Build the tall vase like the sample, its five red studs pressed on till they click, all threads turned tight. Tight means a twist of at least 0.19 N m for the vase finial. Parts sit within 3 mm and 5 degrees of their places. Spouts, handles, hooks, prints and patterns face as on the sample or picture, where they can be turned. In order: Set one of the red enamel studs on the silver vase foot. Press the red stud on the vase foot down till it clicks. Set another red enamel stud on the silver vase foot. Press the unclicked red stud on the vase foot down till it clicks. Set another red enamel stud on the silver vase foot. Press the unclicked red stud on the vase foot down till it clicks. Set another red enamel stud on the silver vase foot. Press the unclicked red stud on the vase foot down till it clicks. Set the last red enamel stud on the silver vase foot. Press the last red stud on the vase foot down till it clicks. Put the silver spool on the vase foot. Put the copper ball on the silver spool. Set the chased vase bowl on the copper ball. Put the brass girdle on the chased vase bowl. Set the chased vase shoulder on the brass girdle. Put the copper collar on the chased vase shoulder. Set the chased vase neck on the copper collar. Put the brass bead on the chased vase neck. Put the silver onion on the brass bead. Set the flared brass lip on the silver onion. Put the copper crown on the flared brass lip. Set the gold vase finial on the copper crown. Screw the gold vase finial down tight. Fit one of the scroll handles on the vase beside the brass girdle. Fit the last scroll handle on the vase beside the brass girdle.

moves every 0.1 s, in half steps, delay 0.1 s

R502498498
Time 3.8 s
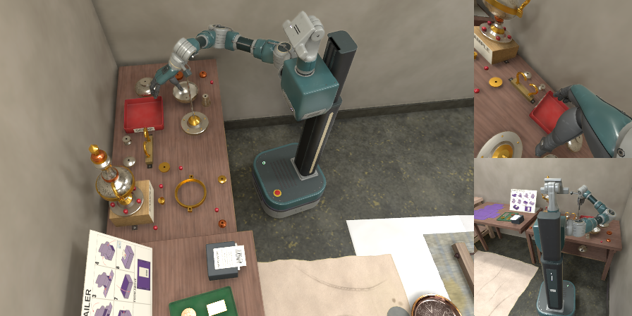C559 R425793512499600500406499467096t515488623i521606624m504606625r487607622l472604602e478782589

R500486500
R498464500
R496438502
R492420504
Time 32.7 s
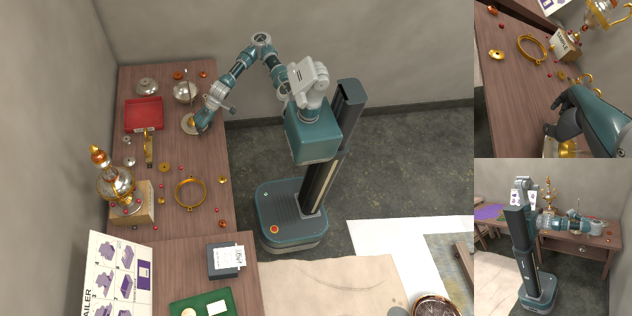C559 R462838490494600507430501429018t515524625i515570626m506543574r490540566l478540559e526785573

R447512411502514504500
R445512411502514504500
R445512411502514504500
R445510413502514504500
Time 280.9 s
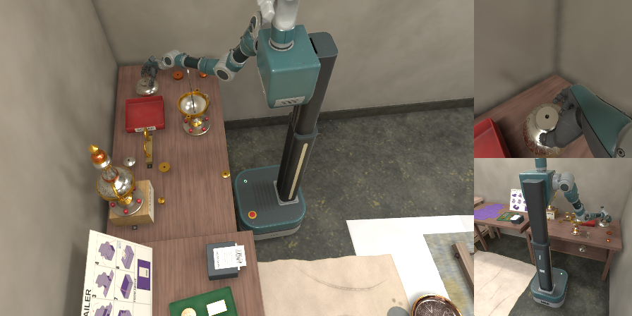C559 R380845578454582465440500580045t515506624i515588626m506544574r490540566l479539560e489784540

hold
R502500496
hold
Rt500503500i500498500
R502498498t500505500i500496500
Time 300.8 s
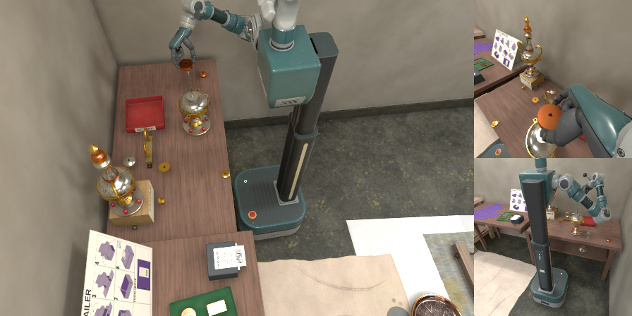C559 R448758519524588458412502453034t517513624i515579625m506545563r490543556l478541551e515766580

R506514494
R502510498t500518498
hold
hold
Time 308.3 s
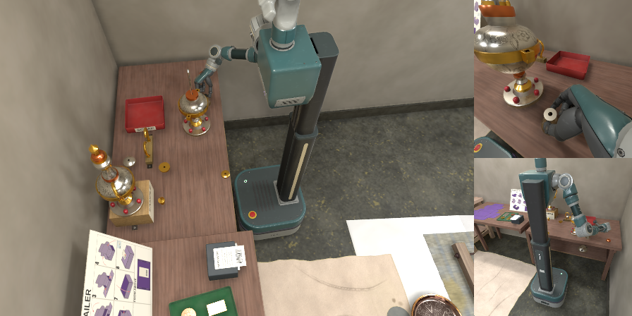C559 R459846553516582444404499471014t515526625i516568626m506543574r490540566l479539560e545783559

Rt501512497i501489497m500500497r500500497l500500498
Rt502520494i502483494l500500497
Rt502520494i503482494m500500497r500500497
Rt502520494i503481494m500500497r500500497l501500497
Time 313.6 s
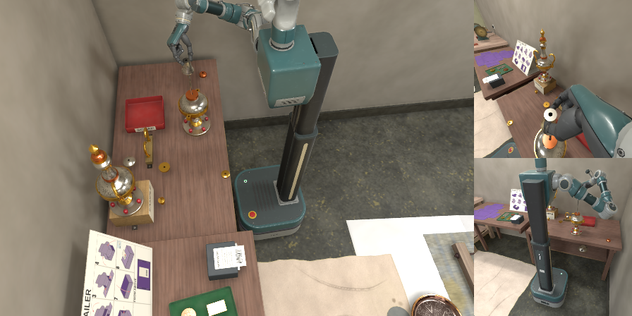C559 R449752517534583456420500439012t515528624i516566625m506545563r490543556l478542550e512755588

R502562498
R502572498
R504580498
R502580498
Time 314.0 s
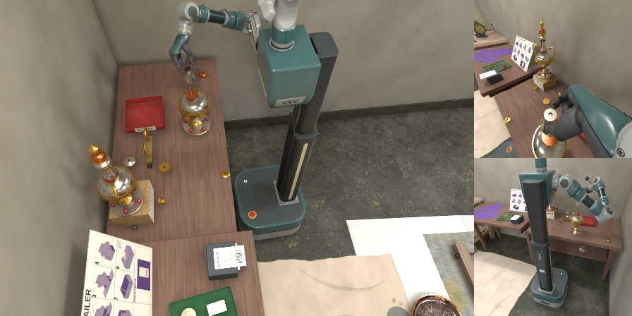C559 R449766517534583455420500439012t515528624i516566625m506545563r490543556l478542550e517761585

R502578498
R502574498
R502558498
R502540498
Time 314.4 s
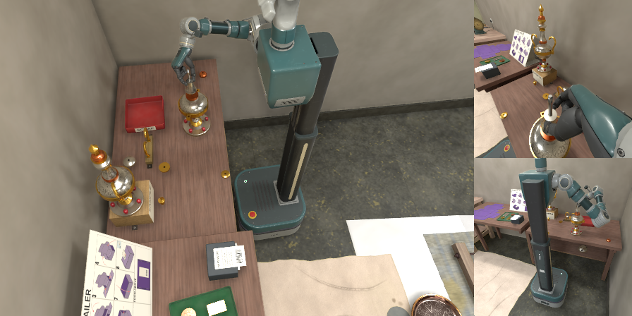C559 R449783517534583455421500439012t515528624i516566625m506545563r490543556l478542550e525768580

R502526498
R502518498
R502508498
hold
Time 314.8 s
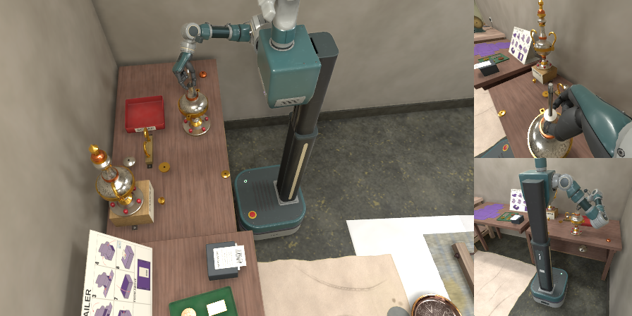C559 R449787517534583455421500439012t516528624i516566625m506545563r490543556l478542550e526769579

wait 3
Rt501510498i501491498
Rt499500500i500499500
Rt500499500i500501500
Rt500499500i500502500
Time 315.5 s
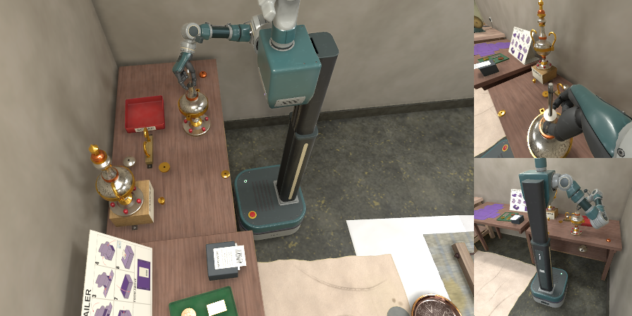C559 R449787517534583455420500439013t516527625i516566625m506545563r490543556l478542550e526769579

Rt500499500i500502500
Rt499498500i500503500
Rt499492499i500508500m500499504r500498504l500498503
Rm500498507r500499503l500499503
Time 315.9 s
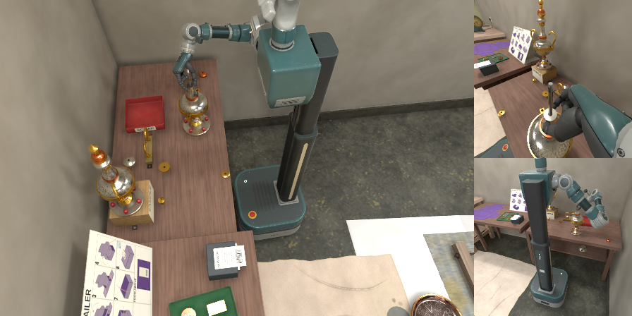C559 R449788517534583455421500439017t516525625i516569625m506545563r490543556l478542550e526769579

Rt499495500i499504500m500498508r500498507l501498506
Rm500500506r500500504l501499503
R494494508m500501505r500500504
R480484527r500500502l500500502
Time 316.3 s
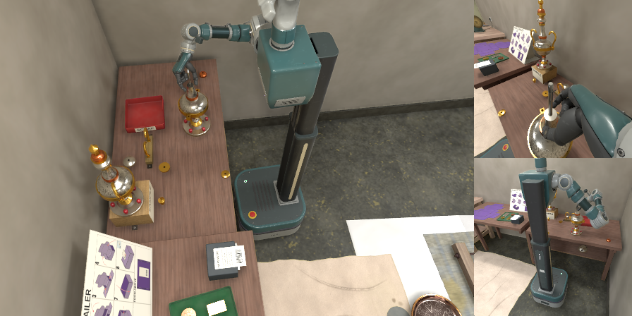C559 R449788517534583455421500439026t515518624i515575625m506543571r490541562l478540556e526769579

R483484547500496500500t500495500i500506500r500500502
R504490562502486500500t500493500i500507500r500500502
R536506566504476502500l500500502
R566520560504468504500r500499501
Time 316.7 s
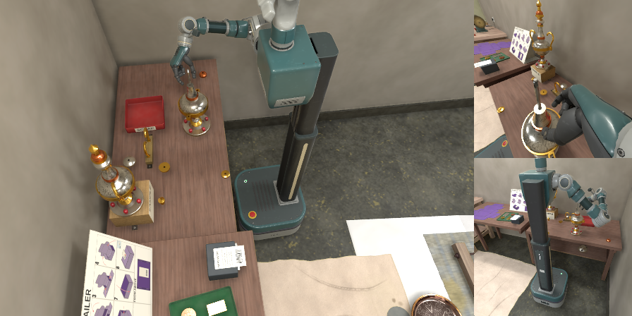C559 R448785528537583459425501434034t515513624i515580625m506544574r490541565l478540558e525765582

R587530553504464504500r500499501l501500501
R593532548504462504500
R594536530504460504500
R594542500506462506500
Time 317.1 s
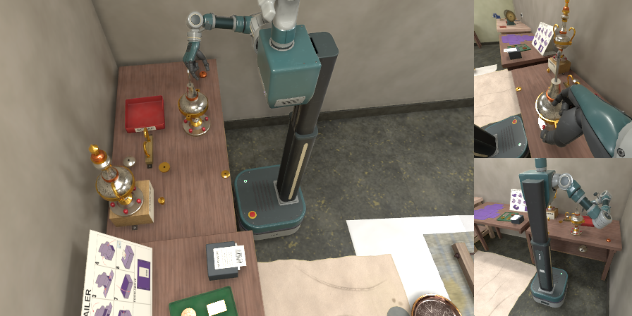C559 R466792540543585471444501417036t515511624i515582625m506544574r490540566l479540559e537763583

R584542463506466506500
R566538428504476504500l500499501
R546532405502484504500
R534528394502490504500
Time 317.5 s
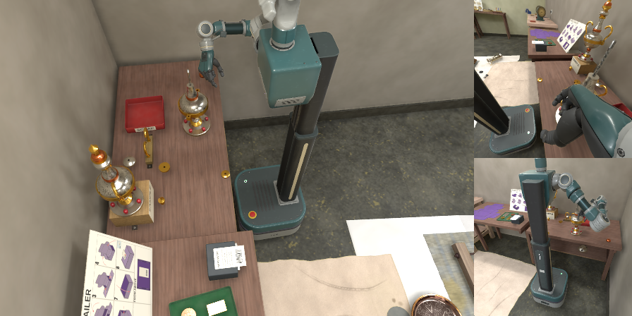C559 R482801531545588484463502407037t515511624i515582625m506544574r490540566l479539560e545765580

R523522390502494504500e496534470
R517520389500498504500e492542462
R515520389500500504500e485544459
R515520389500498504500e483544455
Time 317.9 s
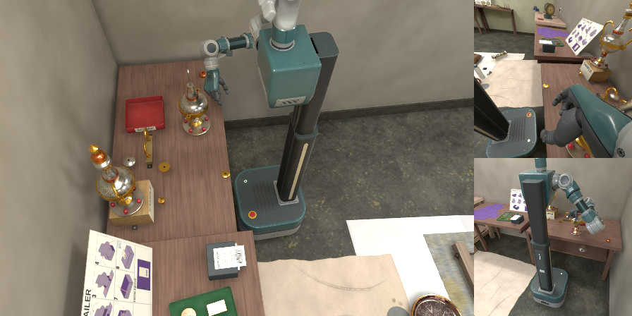C559 R486806508543589487467502406037t515511624i515582625m506544574r490540566l479539560e543773573

R515520389500498504500e481546449
R513522389500500504500e482548441
R513524389500500504500e486548433
R511530391500500504500e488544429
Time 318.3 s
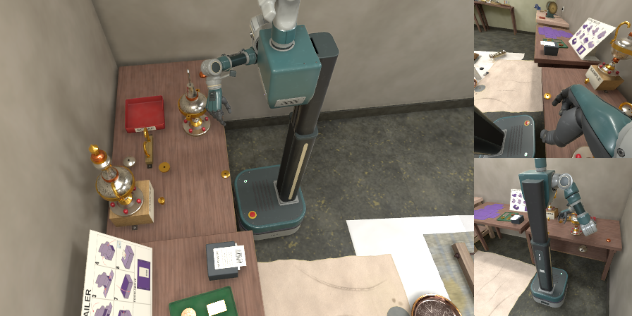C559 R489810485541591488468502405037t515511624i515582625m506544574r490540566l479539560e538784560

R508538395500500504500e490540427
R502548400500502504500e494534426
R496558406500504506500e498528430
R489572419498504506500e500522438
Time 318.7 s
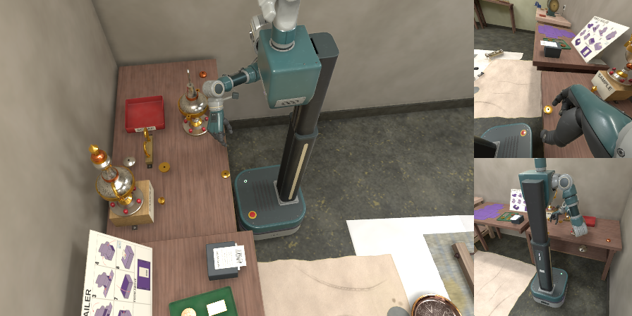C559 R490818465539591489468502405037t515511624i515582625m506544574r490540566l479539560e536790547

R480582435498506504500
R473592454498508504500
R472584470498510504500
R477568481
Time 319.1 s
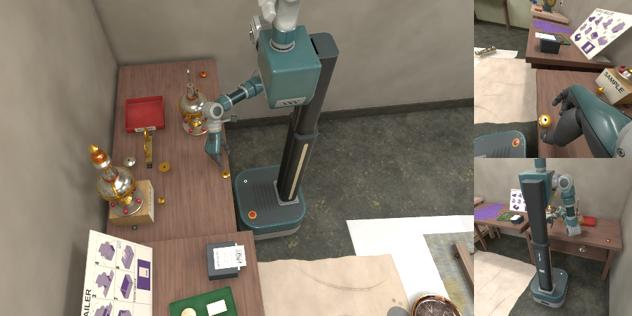C559 R485837449536592486464500407037t515511624i515582625m506544574r490540566l479539560e535795534

R485542489500506502500e488500497
R494518494
hold
hold
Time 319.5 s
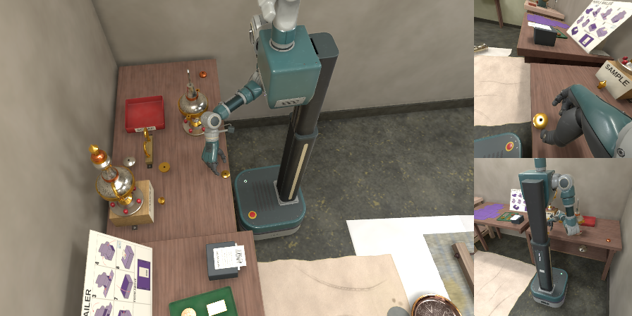C559 R482845447534593485461500408037t515511624i515582625m506544574r490540566l479539560e533795533

hold
hold
hold
hold
R508520498t500501500i500498500
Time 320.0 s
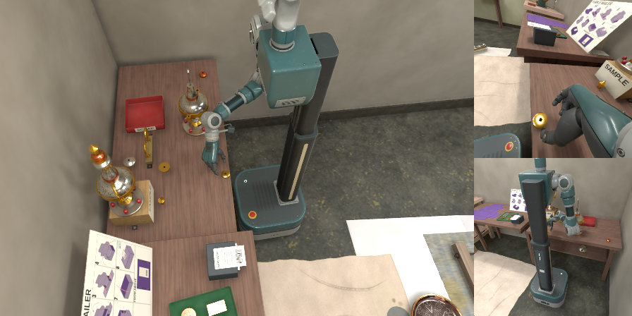C559 R482844447534593485461500408037t515511624i515582625m506544574r490540566l479539560e533795533

R516538493t500506500i500494500m500500499r500500499l500501499
R517544491t500502500i500498500m500500501r500500501
R516538493t500503500i500497500m500500501r499500500e498500504
R512532495t499500500i500501500m500500501r500500501l501500500e491498513
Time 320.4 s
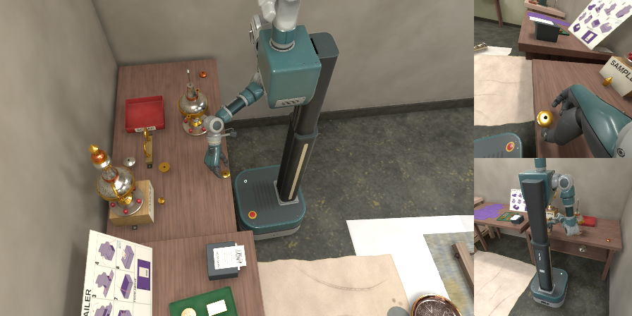C559 R485853446534593485461500408032t515514624i515578625m506544574r490540566l478540559e534795533

R508526498t500501500e489498513
R506514498t500499500
R504504498t501500500
Rt500505500i500495500
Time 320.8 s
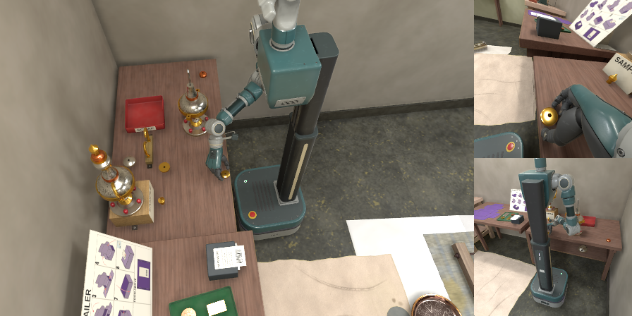C559 R486856446534593485461500408032t515514624i515579625m506544575r490540566l479539559e532795534

hold
R504504498498500500500
Rt500505500i500496500
Rt500505500i500496500
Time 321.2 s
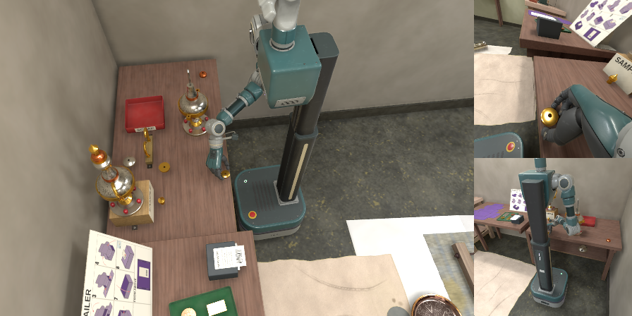C559 R486856446534593485461499408028t515516625i515574625m506544575r490540566l479539559e532795534

Rt500505500i500496500
Rt500505500i500496500
Rt500505500i500496500
Rt499506499i500499500
Rt499504499i500498499
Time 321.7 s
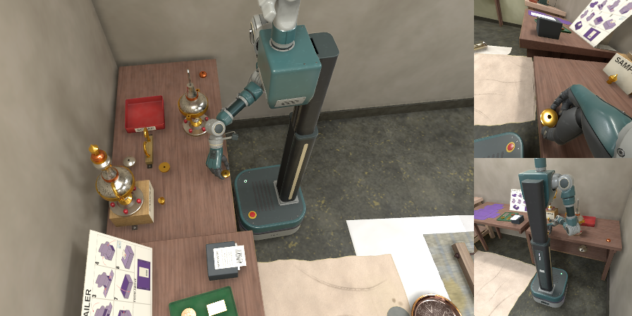C559 R486856446534593485461499408024t516518625i515570625m506544575r490540566l479539559e532795534

Rt500508499i501493499m500500498r500500498l500500499
Rt500513498i501488498m500500497r500500497l500500497
Rt500514498i501488498m500500497
Rt500515497i501488497m500500497r500500497
Rt500516497m500500497r500500497l501501498
Rm500500497l501501498
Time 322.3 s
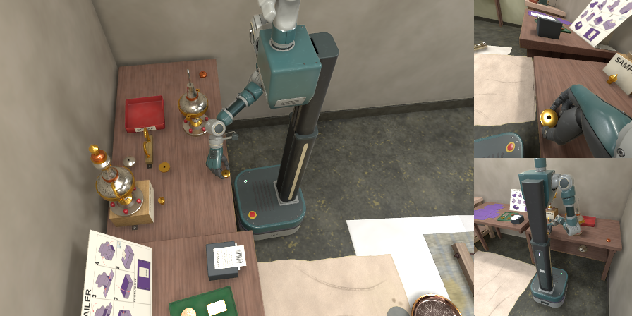C559 R486856446534593485461499408023t516518624i515568625m507544571r490540563l479540556e532795534

Rm500500497r500500497l500501498
R496494498
R486474497m500500497r500500497l500500498
R468452496t501513498i502490498m500500497
R450440495t501509499i502493499m500500497r500501498l500501498
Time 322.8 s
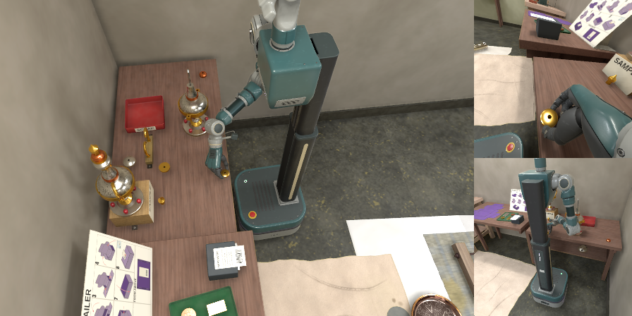C559 R485854445534593485461499408022t515519624i515568625m507544567r490540559l479541554e531795534

R444428501500504500500t501510499i502492498m500501498
R449416511500512500500t501511499i501490498m500501498l500501499
R457406521500516500500t501512498i501488497r499501499
R465400524500518500500t501514498i501487497l500500499e493498510
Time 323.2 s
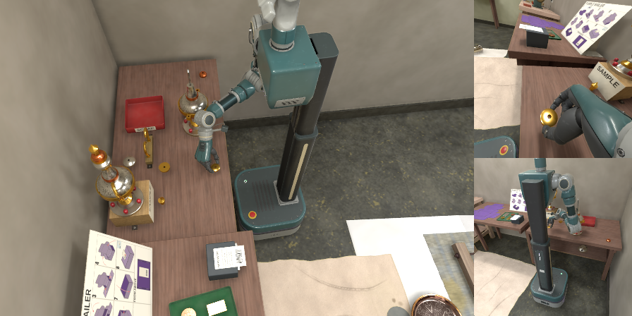C559 R473836447533593482456499410023t515520625i515569625m507545563r490541557l478542552e524794536

R468398528500520500500t501514497i502486496e492498506
R470398528500520500500r500501499e486498507
R470398530502518500500e474496506
R470398532500516500500i502487497r500501499e466496504
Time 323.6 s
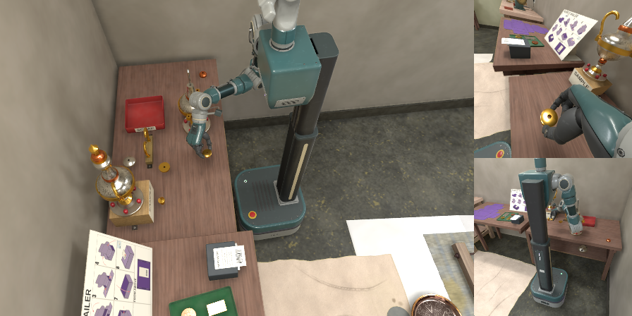C559 R465814453530593478443499418022t515520624i515569625m507545563r490542556l478542551e521794537

R472398536500514500500e460494504
R474398538500512500500
R476400542500510498500
R479400545
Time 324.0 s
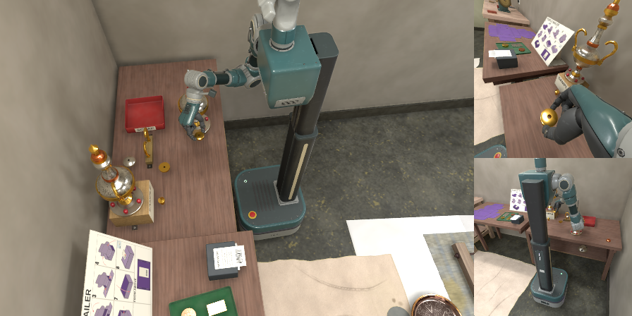C559 R460795460528593475436498424022t515520624i515569625m507545563r490543556l478542551e514793538

R481402549502502500500
R483404553502498500500e421460547
R482412561500494500500e423440581
R476424574500490500500e438426600
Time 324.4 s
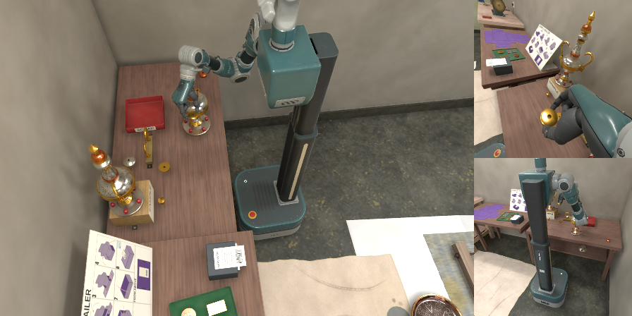C559 R455772473528593475434499425022t515520624i515569625m507545563r490543556l478542551e495784548

R473438584500488500500e462428593
R469450590500484500500e481430587
R466462594500480498500e495434580
R464474598500480498500e504444566
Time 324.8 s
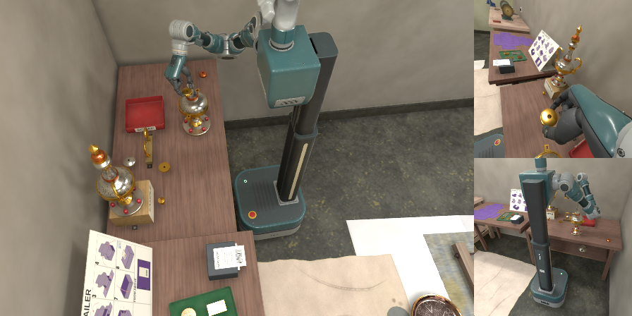C559 R448760492530593478442499418022t515520624i515569625m507545563r490543556l478542551e490768567

R464484598500478500500t502514498e510442562
R464490596500478500500e509444556
R469494584500480500500e505444548
R478496563500486500500e504458534
